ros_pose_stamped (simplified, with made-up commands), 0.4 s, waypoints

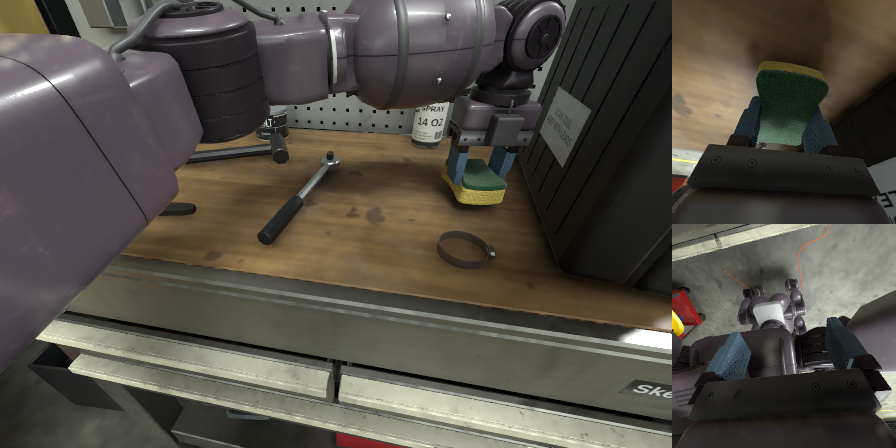R 432 -154 274, 0 0 -100, 0 -100 0, 94. L 805 -120 49, -1 0 -100, 17 -99 0, 50. Camera 378 16 239, 80 15 -59, 18 -98 0
right_pose: {position: {x: 0.4323, y: -0.1543, z: 0.2743}, orientation: {x: 1.000, y: 0.000, z: 0.000, w: 0.000}}
right_gripper: {position: 0.0940}
left_pose: {position: {x: 0.8052, y: -0.1198, z: 0.0493}, orientation: {x: 0.997, y: 0.083, z: -0.004, w: 0.001}}
left_gripper: {position: 0.0504}

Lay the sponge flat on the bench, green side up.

right_pose: {position: {x: 0.4326, y: -0.1541, z: 0.2740}, orientation: {x: 1.000, y: 0.000, z: 0.000, w: 0.000}}
left_pose: {position: {x: 0.8052, y: -0.1199, z: 0.0373}, orientation: {x: 0.997, y: 0.083, z: -0.004, w: 0.002}}
left_gripper: {position: 0.0490}
